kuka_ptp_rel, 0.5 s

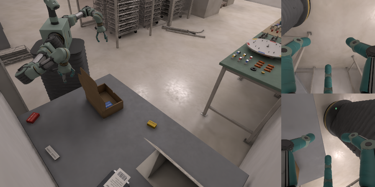R joints 115 114 -88 132 -134 161 47, 140 -448 156, -16 24 -96, 2 97 24, 67, tips 0 -41 146, 36 21 146, -36 20 147. L joints 95 64 -87 132 -121 103 108, 393 261 120, 14 -10 -98, 32 95 -5, 88, tips 0 52 147, 45 -25 147, -45 -26 147. Torso joints 287. Base. Camera 528 -1573 976, 13 73 -67, 99 -12 5

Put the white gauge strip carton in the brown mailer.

R: PTP_REL {A1 -16.86, A2 3.45, A3 5.75, A4 -19.27, A5 4.42, A6 -20.95, A7 0.77}
R: GRIP(67.0)
L: PTP_REL {A1 -0.02, A2 -0.07, A3 -0.03, A4 -0.12, A5 0.00, A6 -0.01, A7 -0.05}
L: GRIP(88.0)
